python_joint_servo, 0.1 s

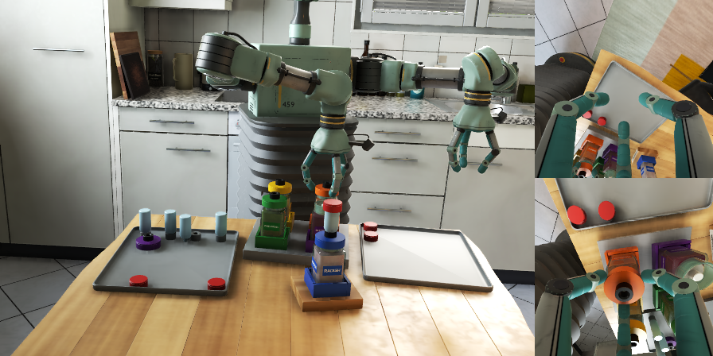R joints 101 13 -105 111 -110 89 -54, 385 0 142, 0 0 -100, 55 -83 1, 56, tips 0 -36 146, 31 18 146, -31 19 146. L joints 91 59 -81 107 -129 124 50, 441 334 209, 0 0 -100, 71 71 0, 49, tips 0 33 147, 28 -16 147, -28 -16 146. Torso joints 328. Base. Camera 1587 -380 525, -94 18 -28, 18 98 4
right.servo_j([1.755, 0.230, -1.830, 1.939, -1.925, 1.558, -0.944])
right.gripper.move(0.056)
right.move_thumb(0.000, -0.036, 0.146)
right.move_index(0.031, 0.018, 0.146)
right.move_middle(-0.031, 0.019, 0.146)
left.servo_j([1.592, 1.036, -1.417, 1.868, -2.257, 2.163, 0.873])
left.gripper.move(0.049)
left.move_thumb(0.000, 0.033, 0.147)
left.move_index(0.028, -0.016, 0.147)
left.move_middle(-0.028, -0.016, 0.146)
torso.move(0.328)
base.move(0.000, 0.000, 0.000)

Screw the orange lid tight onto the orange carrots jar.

right.servo_j([1.726, 0.237, -1.797, 1.937, -1.962, 1.605, -0.586])
right.gripper.move(0.037)
right.move_thumb(0.000, -0.016, 0.139)
right.move_index(0.006, 0.004, 0.135)
right.move_middle(-0.006, 0.004, 0.135)
left.move_middle(-0.029, -0.016, 0.146)
